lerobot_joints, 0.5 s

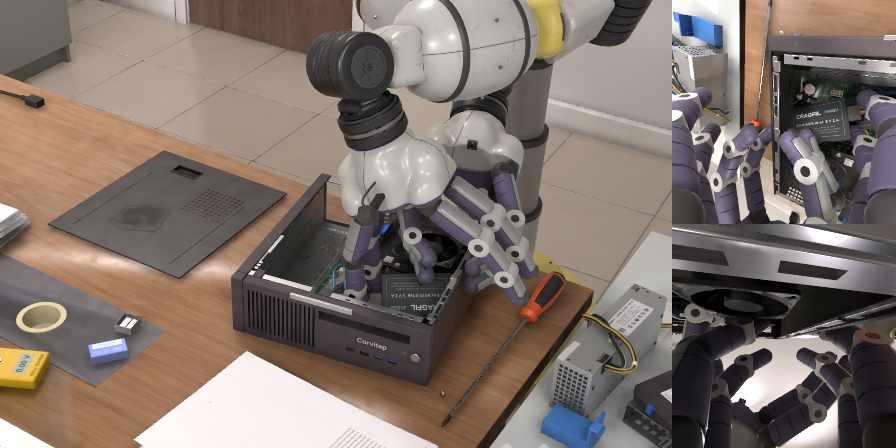R joints 85 -15 -107 63 28 -51 -6, 896 361 103, 79 35 -50, -43 90 -5, 40, tips 29 -32 234, 29 33 234, -29 32 234, -29 -31 234. L joints 81 6 -68 29 -132 108 -57, 929 368 90, -15 39 -91, 23 -88 -41, 202, tips 30 117 234, 29 -115 234, -29 -115 235, -29 116 235. Torso joints 592. Camera 1924 924 930, -67 -50 -55, -61 79 2
{"right_j1.pos": 84.7, "right_j2.pos": -14.8, "right_j3.pos": -107.2, "right_j4.pos": 62.9, "right_j5.pos": 28.4, "right_j6.pos": -51.2, "right_j7.pos": -5.7, "right_grip.pos": 20, "right_thumb_x.pos": 29.4, "right_thumb_y.pos": -32.4, "right_thumb_z.pos": 234.5, "right_index_x.pos": 29.5, "right_index_y.pos": 33.0, "right_index_z.pos": 234.5, "right_middle_x.pos": -29.5, "right_middle_y.pos": 31.9, "right_middle_z.pos": 234.4, "right_ring_x.pos": -29.5, "right_ring_y.pos": -31.5, "right_ring_z.pos": 234.0, "left_j1.pos": 81.1, "left_j2.pos": 5.8, "left_j3.pos": -68.1, "left_j4.pos": 28.9, "left_j5.pos": -131.7, "left_j6.pos": 108.0, "left_j7.pos": -57.5, "left_grip.pos": 100, "left_thumb_x.pos": 29.6, "left_thumb_y.pos": 116.7, "left_thumb_z.pos": 234.3, "left_index_x.pos": 29.5, "left_index_y.pos": -115.1, "left_index_z.pos": 234.5, "left_middle_x.pos": -29.5, "left_middle_y.pos": -115.0, "left_middle_z.pos": 234.8, "left_ring_x.pos": -29.5, "left_ring_y.pos": 115.8, "left_ring_z.pos": 234.6, "t1.pos": 591.5}

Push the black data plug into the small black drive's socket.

{"right_j1.pos": 84.7, "right_j2.pos": -14.7, "right_j3.pos": -107.3, "right_j4.pos": 62.7, "right_j5.pos": 28.3, "right_j6.pos": -51.1, "right_j7.pos": -5.8, "right_grip.pos": 12, "right_thumb_x.pos": 29.5, "right_thumb_y.pos": -31.8, "right_thumb_z.pos": 234.7, "right_index_x.pos": 29.5, "right_index_y.pos": 20.4, "right_index_z.pos": 230.8, "right_middle_x.pos": -29.5, "right_middle_y.pos": 32.4, "right_middle_z.pos": 234.2, "right_ring_x.pos": -29.5, "right_ring_y.pos": -31.9, "right_ring_z.pos": 234.1, "left_j1.pos": 81.1, "left_j2.pos": 5.6, "left_j3.pos": -69.0, "left_j4.pos": 28.7, "left_j5.pos": -132.2, "left_j6.pos": 108.7, "left_j7.pos": -58.0, "left_grip.pos": 95, "left_thumb_x.pos": 28.7, "left_thumb_y.pos": 108.7, "left_thumb_z.pos": 237.0, "left_index_x.pos": 29.5, "left_index_y.pos": -115.1, "left_index_z.pos": 234.5, "left_middle_x.pos": -29.5, "left_middle_y.pos": -115.3, "left_middle_z.pos": 234.2, "left_ring_x.pos": -29.5, "left_ring_y.pos": 115.1, "left_ring_z.pos": 235.0, "t1.pos": 591.5}
